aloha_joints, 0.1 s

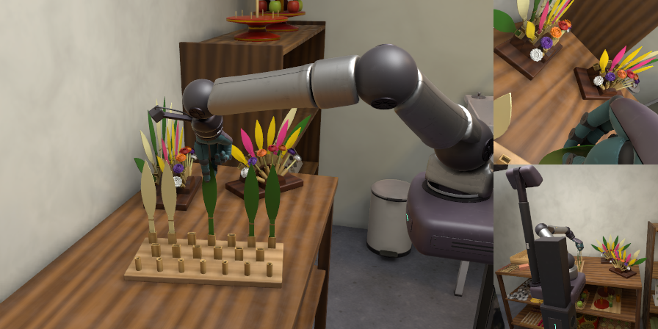R joints -57 60 -67 76 17 68 80, 604 94 199, 0 0 -100, 21 -98 0, 0, tips 17 43 123, 22 55 123, 4 54 122, -10 40 67, -22 39 60. Torso joints 684. Base. Camera 213 1055 619, 28 -89 -35, -96 -29 -1
[-0.991, 1.040, -1.177, 1.321, 0.305, 1.194, 1.390, 0.00, 0.017, 0.043, 0.123, 0.022, 0.055, 0.123, 0.004, 0.054, 0.122, -0.010, 0.040, 0.067, -0.022, 0.039, 0.060, 0.684, 0.000, 0.000, 0.000]

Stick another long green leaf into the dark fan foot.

[-0.986, 0.972, -1.213, 1.274, 0.264, 1.275, 1.356, 0.00, 0.019, 0.066, 0.112, 0.020, 0.045, 0.119, 0.005, 0.045, 0.116, -0.010, 0.040, 0.067, -0.021, 0.039, 0.060, 0.684, 0.000, 0.000, 0.000]
